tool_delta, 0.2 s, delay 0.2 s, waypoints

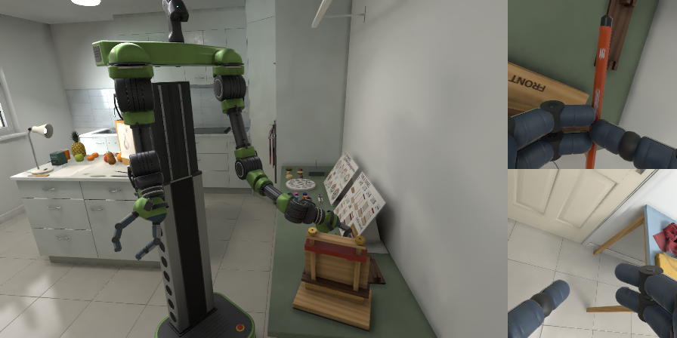R -338 419 625, -36 68 -64, -85 -52 -7, 38, tips 0 -28 145, 12 27 146, -12 27 147. L 320 628 929, 53 84 -3, 84 -53 5, 0, tips 0 7 128, 12 -7 130, -12 -7 130. Base. Camera 1618, -1 32 95, 100 3 0

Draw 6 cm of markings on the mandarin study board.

R498522514489500503501t500500500i500500500m500500500 L500499499500500499500t500492498i500518482m500518482 B500499500
